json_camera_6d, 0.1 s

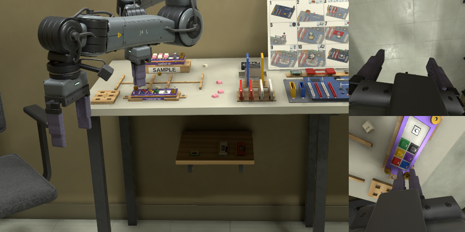R -114 -112 1905, 5 94 35, 51 28 -81, 13. L -215 33 1223, 5 94 35, 37 -34 87, 94. Base. Camera 616, -5 -94 -35
{"right": {"position": [-0.114, -0.112, 1.905], "rotation": [0.857, -0.220, 0.466, 0.513, 0.276, -0.813], "gripper": 0.013}, "left": {"position": [-0.215, 0.033, 1.223], "rotation": [-0.929, -0.086, 0.360, 0.367, -0.340, 0.866], "gripper": 0.094}, "base": [0.000, 0.000, 0.000]}

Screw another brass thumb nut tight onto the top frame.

{"right": {"position": [-0.132, -0.106, 1.909], "rotation": [0.827, -0.230, 0.512, 0.559, 0.257, -0.788], "gripper": 0.007}, "left": {"position": [-0.215, 0.033, 1.223], "rotation": [-0.929, -0.086, 0.360, 0.367, -0.341, 0.865], "gripper": 0.094}, "base": [0.000, 0.000, 0.000]}
